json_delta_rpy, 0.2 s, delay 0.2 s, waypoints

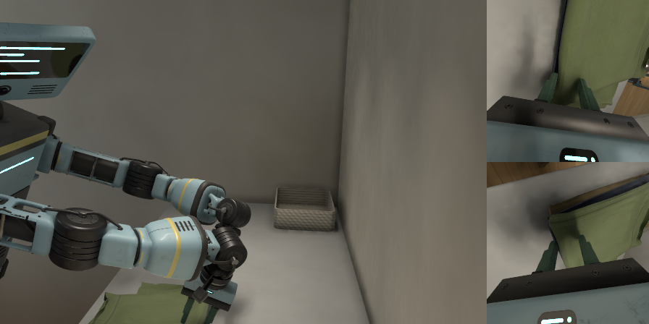R 571 -61 67, -34 20 -92, -94 -3 34, 40. L 565 118 67, -33 -22 -92, -94 -2 34, 40. Base. Camera 746 -1281 682, -6 98 -20, 100 7 3

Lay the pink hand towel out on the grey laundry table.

{"right": {"position": {"x": 6.0, "y": -0.6, "z": 23.2}, "rotation": {"roll": 0.0, "pitch": -2.1, "yaw": 0.0}, "grip": 0.41}, "left": {"position": {"x": 6.6, "y": 0.1, "z": 22.7}, "rotation": {"roll": 0.2, "pitch": -5.0, "yaw": -0.3}, "grip": 0.42}, "base": {"forward": 0.0, "left": -0.2, "turn_left": 0.0}}
